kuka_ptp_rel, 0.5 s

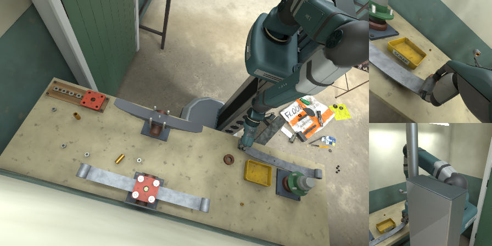R joints -96 60 131 -48 7, 2 394 60, -8 -1 -100, 0 100 -1, 11, tips 18 28 123, 16 63 122, 7 45 63. Torso joints 824. Base. Camera 382 743 866, -9 -41 -91, -95 -24 21

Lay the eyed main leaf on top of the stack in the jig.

PTP_REL {A1 2.03, A2 -8.45, A3 4.91, A4 3.62, A5 -2.74}
GRIP(0.0)
SET_thumb({thumb_x -1.1, thumb_y 0.2, thumb_z -0.2})
